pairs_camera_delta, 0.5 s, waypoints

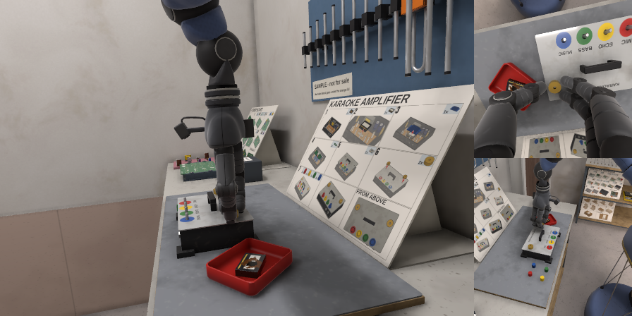R -11 87 527, 7 99 16, 4 -16 99, 24, tips 0 -24 177, 15 23 178, -15 23 178. Base. Camera 252, -7 -98 -16

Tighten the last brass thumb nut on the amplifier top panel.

position x=+2 y=-1 z=+1 rotation rx=-3.7 ry=-53.3 rz=-8.6 grip=-1 thumb thumb_x=+0 thumb_y=+0 thumb_z=+0 index index_x=+0 index_y=+0 index_z=+0 middle middle_x=+0 middle_y=+0 middle_z=+0 | base forward=+0 left=+0 turn_left=+0.0
